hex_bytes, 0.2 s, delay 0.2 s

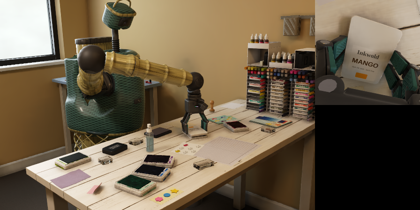R 161 513 1572, 0 100 1, -96 1 -28, 83. Base. Camera 542, -1 24 97, 100 3 0

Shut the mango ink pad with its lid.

80180282B7FE80A8095C7800800800
